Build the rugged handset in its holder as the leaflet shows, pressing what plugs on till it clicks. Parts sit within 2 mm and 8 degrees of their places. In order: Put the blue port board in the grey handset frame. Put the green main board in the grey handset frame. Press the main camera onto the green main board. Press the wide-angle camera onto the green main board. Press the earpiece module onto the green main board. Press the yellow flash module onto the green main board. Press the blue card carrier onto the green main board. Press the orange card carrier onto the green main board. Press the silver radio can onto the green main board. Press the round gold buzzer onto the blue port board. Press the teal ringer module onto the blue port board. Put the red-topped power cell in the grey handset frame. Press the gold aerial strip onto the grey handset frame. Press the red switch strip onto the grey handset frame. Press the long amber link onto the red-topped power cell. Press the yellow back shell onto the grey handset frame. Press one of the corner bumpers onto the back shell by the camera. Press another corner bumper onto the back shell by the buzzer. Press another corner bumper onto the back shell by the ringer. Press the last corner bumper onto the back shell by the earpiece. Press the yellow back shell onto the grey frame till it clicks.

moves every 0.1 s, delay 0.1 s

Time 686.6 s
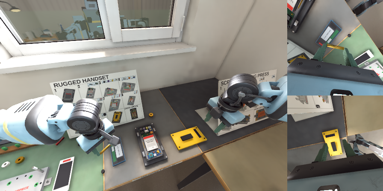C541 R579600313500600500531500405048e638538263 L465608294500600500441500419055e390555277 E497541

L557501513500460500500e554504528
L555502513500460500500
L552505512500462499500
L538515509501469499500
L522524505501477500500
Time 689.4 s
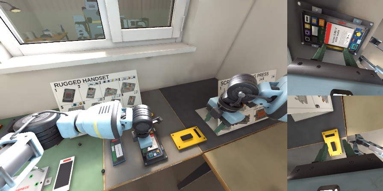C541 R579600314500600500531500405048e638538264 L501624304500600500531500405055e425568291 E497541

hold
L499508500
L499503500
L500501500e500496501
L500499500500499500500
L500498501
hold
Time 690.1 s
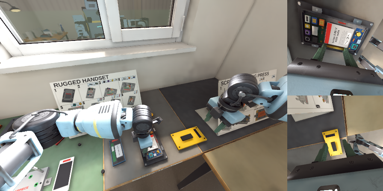C541 R579600313500600500531500405048e638538263 L501624303500600500532500405055e425567291 E497541

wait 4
L500499500500500500510
L500499500500500500506
hold
hold
L499499500
L499493500
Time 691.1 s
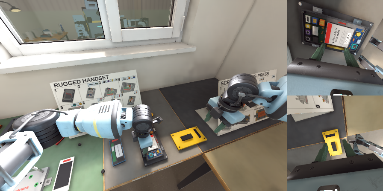C541 R579600313500600500531500405048e638538263 L501624303500600500532500405061e425567291 E497541

L500486500
L498478500
L493472500500499500500
L474473500500491500500
L455478501500481500503
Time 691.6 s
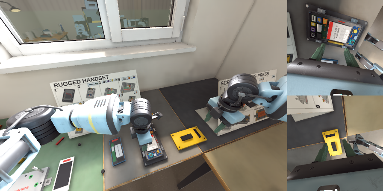C541 R579600313500600500531500405048e638538263 L499615303500600500532500405061e423563292 E497541

L442487501500471500500e447493483
L437495500499465500500e443496476
L436499500499463500500e444498470
L436501500499463500500e447498465
L435500500500462500500e450496461
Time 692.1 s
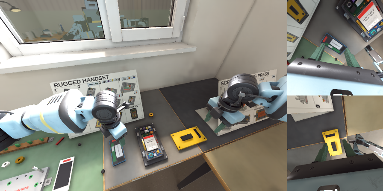C541 R579600313500600500531500405048e638538263 L470608303500600500576500435064e396559281 E497541

L434501500500462501500e453494458
L435501500499463501500
L436500500499463500503
L435500500500462500500
L435500500500462500500
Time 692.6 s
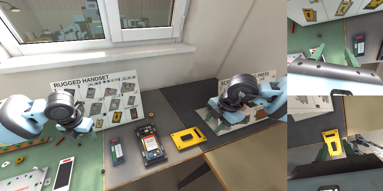C541 R579600313500600500531500405048e638538263 L435608303500600500600500500066e372556258 E497541

L435500500500463500500
L435500501500463501500
L435501501500463501500
L437502501500463500500
L448508504500463500500e495493484
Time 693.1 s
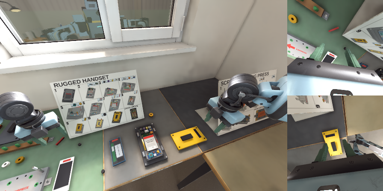C541 R579600313500600500531500405048e638538263 L399608303500600500576500565067e361551236 E497541

L465515509500466501503e499498497
L494519515500476501500
L518520517500488500500
L522519513500496500500
L513517507
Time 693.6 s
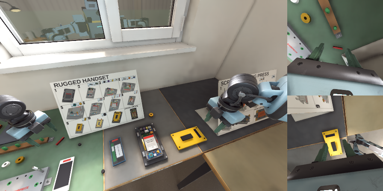C541 R579600313500600500531500405048e638538263 L388616308500600500534500594070e361552236 E497541

L506510502
hold
hold
hold
hold
L493499487500500500495
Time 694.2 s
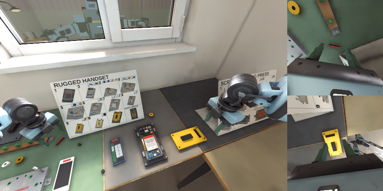C541 R579600313500600500531500405048e638538263 L391621310500600500533500594070e363554239 E497541

L488499477500500500490
L493501483
L501506497500501500495
L508511511
L511513518
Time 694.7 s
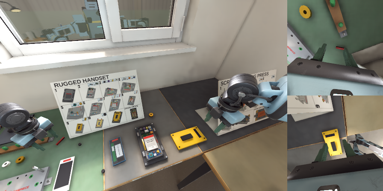C541 R579600314500600500531500405048e638538264 L389621304500600500534500594055e361553234 E497541

L509514515
L504514507
L501509502
L500503501500500500460
L500500500500500500460
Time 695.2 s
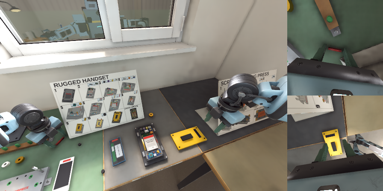C541 R579600313500600500531500405048e638538263 L392628310500600500534500594055e363557240 E497541

L501500500500500500460
L500500500500500500490
L500500500500500500490
L500500500500500500490
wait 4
L500492500
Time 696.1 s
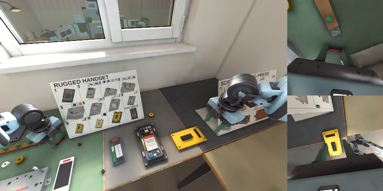C541 R579600313500600500531500405048e638538263 L392628310500600500534500594043e363557240 E497541

L499484500
L500477500
L502473500
L510469501500504500500e499489502
L520470500500509500500
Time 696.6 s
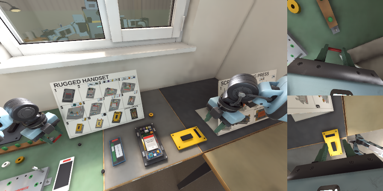C541 R579600313500600500531500405048e638538263 L392619310500600500534500594043e363555239 E497541

L534477500500517500500
L546486500499526500500
L556493500499532500500
L561497500500535500500
L563500499500536499500e521507535
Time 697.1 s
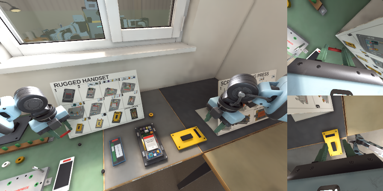C541 R579600314500600500531500405048e638538263 L412608310500600500566500575043e366554248 E497541

L563500499500536499500e526506538
L563500499500536500500e530506539
L563500499500536500500e535507539
L563500499500536500500e539506538
L563500500500535499500e542504536
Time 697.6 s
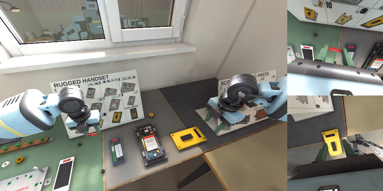C541 R579600314500600500531500405048e638538263 L446608310499600500599501516043e381558269 E497541

L563500499500535499500
L562500499500536499500
L562500499501536500500
L563500499501536500500
L563500499501535500500e556495520
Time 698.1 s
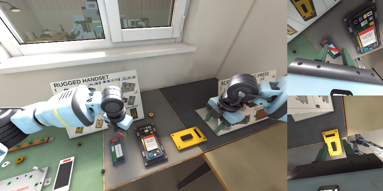C541 R579600313500600500531500405048e638538263 L480608309500600500587500451043e407560287 E497541

L562500500500535499500
L561501500500535499500
L556506499500532500500
L541516499501522500500
L524525500501510499500
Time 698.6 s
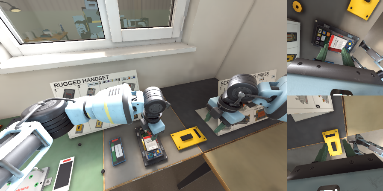C541 R579600314500600500531500405048e638538263 L513610309499600499540500408043e438558294 E497541

L510526500500503499500
L502520500
L499511500
hold
L500500500
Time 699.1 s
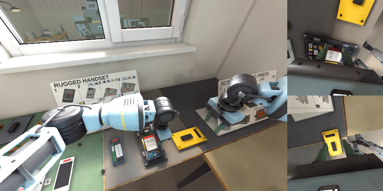C541 R579600314500600500531500405048e638538263 L520620309500600500531500405043e445564293 E497541

hold
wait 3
L500503500
L500506500
L500507500
L500505500
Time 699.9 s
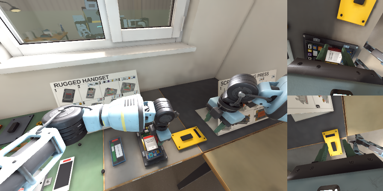C541 R579600314500600500531500405048e638538263 L520622309500600500531500405043e445564293 E497541

L500504500
L500504500
L500505500
L500507500e500500500
L500511500
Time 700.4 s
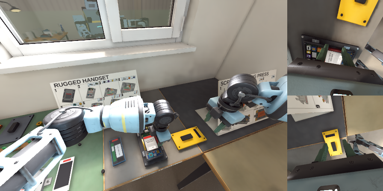C541 R579600314500600500531500405048e638538263 L520624310500600500531500405043e445566293 E497541

L499515500
hold
L499514500
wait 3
L499508500
L499503500
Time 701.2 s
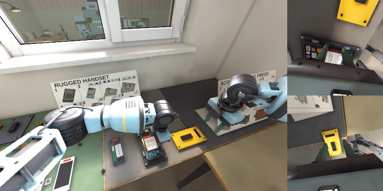C541 R579600314500600500531500405048e638538264 L520624310500600500531500405043e445565293 E497541

L499501500
L499499500
L499498500
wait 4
L499499500
L499499500500500500510
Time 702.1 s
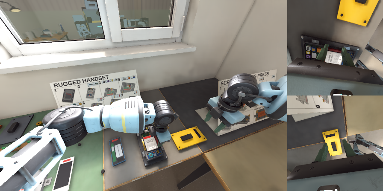C541 R579600314500600500531500405048e638538263 L520624309500600500531500405043e445565293 E497541

L499499500500500500506
hold
hold
L501499500
L500493500
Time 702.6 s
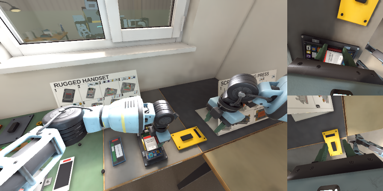C541 R579600314500600500531500405048e638538263 L519624309500600500531500405049e444565293 E497541

L500485500
L500476500
L500468500
L499455501500499500500e499475506
L496445500500498500497e497469506
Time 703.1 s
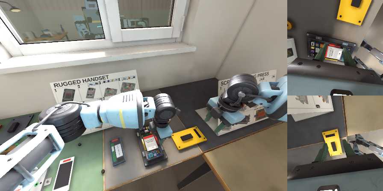C541 R579600314500600500531500405048e638538263 L520614309500600500531500405049e444560294 E497541

L484443499500494500500e488470505
L470448498499490500500e474475502
L453466497499488501500e457485499
L441482497500488501500e443483494
L434495495499488500500e435488488
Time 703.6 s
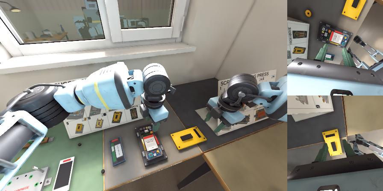C541 R579600314500600500531500405048e638538263 L507587309500600501543500410046e432547296 E497541

L433498495499488500500e435494482
L433502495499488500500e439502477
L433501496500487501500e440502471
L433501495500487501500e443502466
L433501495499488500497e446501461
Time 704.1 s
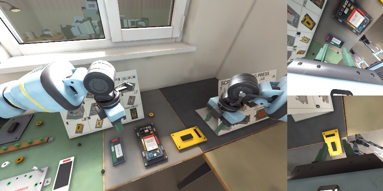C541 R579600313500600500531500405048e638538263 L472586306500600501563500422046e399544285 E497541

L433501495499488500500e450501457
L434500495500488501500e455499454
L434501492500488501500e459499450
L434500488500488501500e464498447
L435500483499487501500e468497444
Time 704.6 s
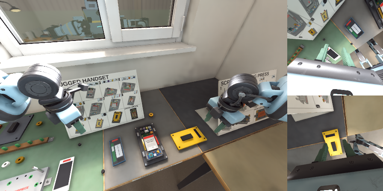C541 R579600313500600500531500405048e638538263 L436586302500600501579500438043e372544260 E497541

L437500479499487500500
L439500474500488500500
L440500471500488501500
L441500470500488501500
L441500471500488500497
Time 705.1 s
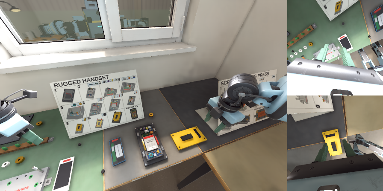C541 R579600313500600500531500405048e638538263 L402586289500600500591500458043e359542227 E497541

L441500470500487500500
L440500470499487501500
L440500470499488501500e505498455
L440500470500488501500
L440500470500488501500
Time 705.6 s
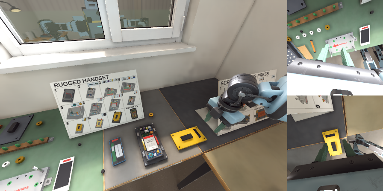C541 R579600314500600500531500405048e638538263 L370586273500600500598499480040e359539198 E497541

L441503469499488501500
L445511472500488500500
L450523475500488500500e505500486
L464540482500490501500e503503492
L480553490500492501500e500504500
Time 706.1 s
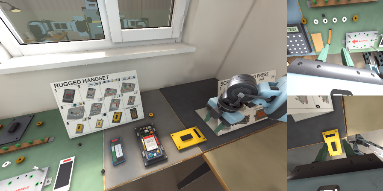C541 R579600314500600500531500405048e638538263 L340591257501600500600499503040e362538184 E497541

L493552496
L499545499
L501535501
L501526501
L500514500
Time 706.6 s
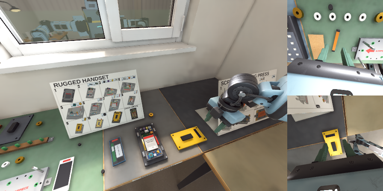C541 R579600313500600500531500405048e638538263 L335616254500600500599500510040e362538186 E497541

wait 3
L500500500
hold
hold
L501510500500499500484
L501519501
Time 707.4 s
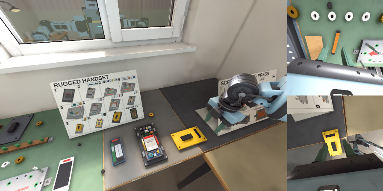C541 R579600313500600500531500405048e638538263 L335619254500600500599500510040e361539187 E497541

L501521501
L500516500
L500509500
L500503499500500500476
hold
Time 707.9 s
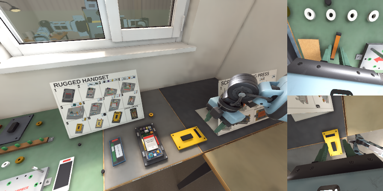C541 R579600313500600500531500405048e638538263 L335628255500600500599500511024e360539190 E497541

L500500500
hold
hold
hold
R494505500500506500507 L499492500e501503496
R488510501500513500513 L499484500
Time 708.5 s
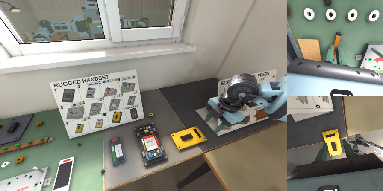C541 R579600313500600500530500405049e638538263 L335628255500600500599500511011e360539190 E497541

R485513501500524500500 L499476500
R485513502500534500507 L500469500
R485513502500539500500e492502512 L501456500500501500500
R484513501500540500507e490501513 L502446501500503500500
R484514501500541500500e490504512 L507441504499512500500e503498494
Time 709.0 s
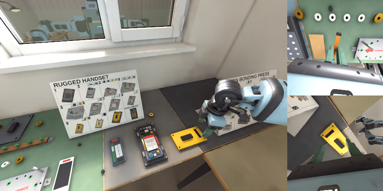C541 R571606314500600500476500403074e634540269 L335609255500600501599500510011e362538185 E497541

R483515502500542501506e489506513 L516443509499521500500
R484515501500542501500 L532456517499526500500
R485512501500539500507 L546471525500527499500
R487512501500535500500 L555487529500527499500
R488510502500529500500 L558496530500527499500e492506527
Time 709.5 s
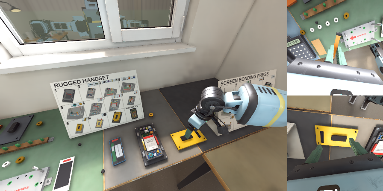C541 R562614315500600500416500445088e628544276 L351586263500600500595500469011e362537186 E497541

R489509502500519500500 L559500531500527499500e492507533
R490508501500510500500 L558500531500527500500
R494506499500504500500 L558502530500526500500
L558499530500526499500
R500500500500500500500 L558500529500526499500
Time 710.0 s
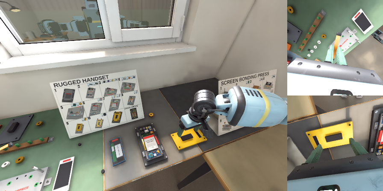C541 R558618315500600500405500468088e624546280 L382586280499600500569501427011e358540205 E497541

L558500530500527499500
R500500500 L558500530500527499500
L559501528500526500500e513503560
L561500524500526500500
L562499520501526500500
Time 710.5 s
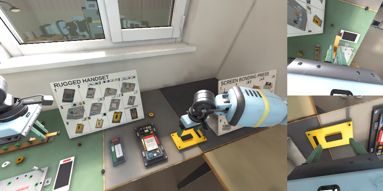C541 R558618315500600500405500468088e624546280 L413586295499600500525500403011e361543237 E497541

L563501515500526499500
L563500511500526499500e532502552
L565500507500527499500e537500550
L565500504501527499500e542500547
L566500503501527499500e547500544
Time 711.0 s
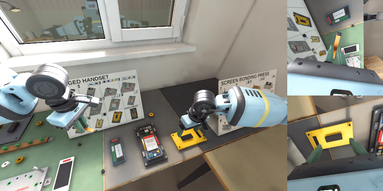C541 R558618315500600500405500468088e624546280 L448586302500600500475500403011e377544267 E497541

L565500503500526500500e551500541
L565499504500526500500e555499537
L565501504500526499500e556500531
L565500503500526499500
L564503503501527499500
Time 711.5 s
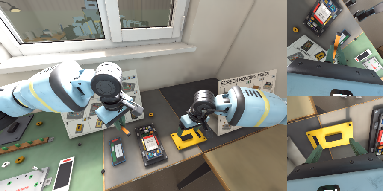C541 R558618315500600500405500468088e624546280 L483586305500600499432500427011e405544288 E497541

L560513503501527500500
L553526503501526500500
L536542502501521499500
L518553501500516499500e514525499
L505552501500509499500
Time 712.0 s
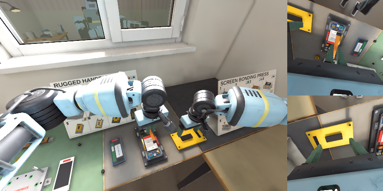C541 R557618315500600500405500468088e624546280 L509600306500600500407500464011e433549295 E497541

L500545501
L499535500
L499525500
L500513500
L500504500
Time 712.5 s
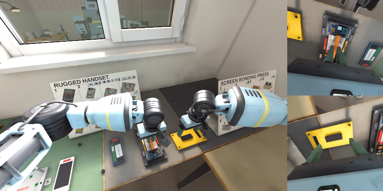C541 R558618315500600500405500468088e624546280 L510619306500600500405500469011e434560294 E497541

hold
L499500500
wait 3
L500503500500500501500
L500506501
L500506500500500501500
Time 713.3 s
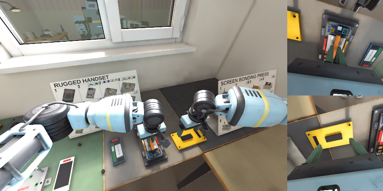C541 R558618315500600500405500468088e624546280 L510621306499600500405499469011e435561294 E497541

L500505500
L500504500
L500503500500500500510
L500502500500500500506
hold
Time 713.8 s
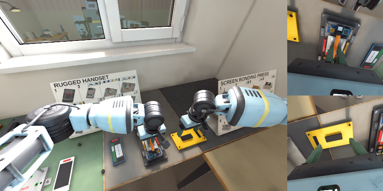C541 R558618315500600500405500468088e624546280 L510623306499600500405499469018e435562293 E497541

hold
L500499500
L500495500
L500492500
L500494500
hold
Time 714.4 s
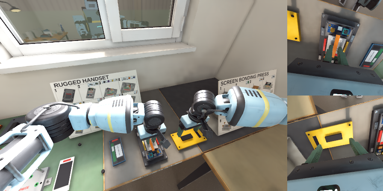C541 R558618315500600500405500468088e624546280 L510621306499600500405499469017e435562294 E497541

hold
L500500500
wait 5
L500501500500500500483
hold
L500502500
L500502500
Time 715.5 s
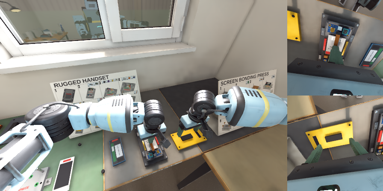C541 R558618315500600500405500468088e624546280 L510621306499600500405499469000e435561294 E497541

L500502500
L500503500
L500504500
L500504500
L500505500
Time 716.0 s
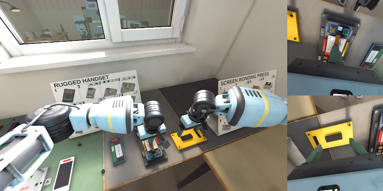C541 R558618315500600500405500468088e624546280 L510623306499600500405499469000e435562293 E497541

L500507500
L500511500
L500514499
L500515499
hold
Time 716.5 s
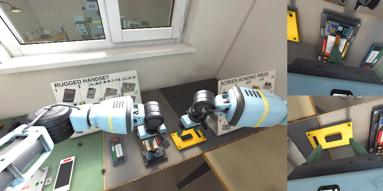C541 R558618315500600500405500468088e624546280 L510623307499600501405500469000e435563294 E497541

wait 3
L500509499
L500503499
L500496499
L500488500500500500510e500490503
L498478500500500500507
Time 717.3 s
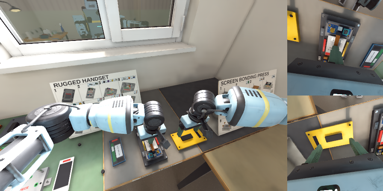C541 R558618315500600500405500468088e624546280 L510621306499600500405499469000e435562293 E497541

L492472500500498500500
L473473500500488500506
L453478501500477500511
L440488500500471500500
L436496500500468500504e439497482
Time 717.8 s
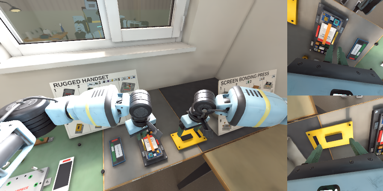C541 R558618315500600500405500468088e624546280 L496608306499600500415499448015e424556293 E497541

L435500499500466500500e440498476
L434500500500466500505e442497471
L434501500500467500500
R500501500 L434501500499467500505
L435500500499467500500
